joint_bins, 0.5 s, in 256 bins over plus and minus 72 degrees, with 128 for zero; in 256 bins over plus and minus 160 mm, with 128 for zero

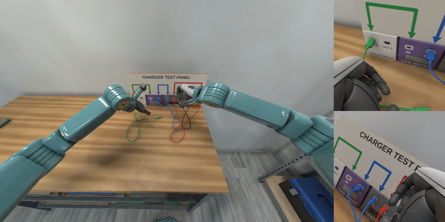R joints 80 36 -73 105 34 -53 67, 613 -57 129, 28 34 -90, 91 19 36, 11, tips 18 28 106, 17 65 108, 6 44 74. L joints 61 29 -50 103 37 -86 106, 589 102 70, 13 -59 -79, -75 -58 31, 11, tips 17 -29 106, 17 -65 108, 7 -44 74. Torso joints 262. Base. Head 0 43. Camera 169 0 472, 73 0 -68, 0 -100 0

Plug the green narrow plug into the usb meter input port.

128 128 128 128 128 128 128 31 128 128 128 128 128 128 128 128 128 120 141 124 143 119 149 109 29 128 128 128 128 128 128 128 128 128 128 128 128 128 128 128
